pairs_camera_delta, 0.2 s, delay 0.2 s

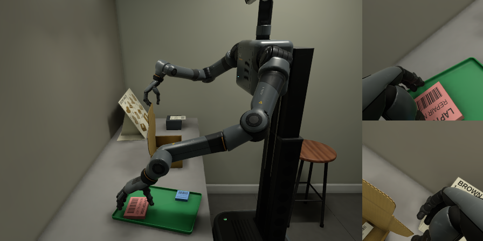R -163 -103 1356, 23 95 23, -97 22 5, 29, tips 17 24 123, 26 69 125, 6 70 124, -15 70 121. L -172 319 890, 1 92 39, 100 2 -7, 96, tips 17 10 123, 29 -103 124, 6 -104 124, -18 -104 121. Base. Camera 1462, -2 -94 -35

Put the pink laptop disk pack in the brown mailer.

R: position x=+0 y=+0 z=+0 grip=+1 thumb thumb_x=+0 thumb_y=+0 thumb_z=+0 index index_x=+0 index_y=+0 index_z=+0 middle middle_x=+0 middle_y=+0 middle_z=+0 ring ring_x=+0 ring_y=+0 ring_z=+0 | L: position x=+4 y=+17 z=+10 rotation rx=+0.0 ry=-0.6 rz=-0.1 thumb thumb_x=+0 thumb_y=-1 thumb_z=+0 index index_x=+0 index_y=+0 index_z=+1 middle middle_x=+0 middle_y=+0 middle_z=+0 ring ring_x=+0 ring_y=+0 ring_z=+0 | base forward=+0 left=+0 turn_left=+0.0
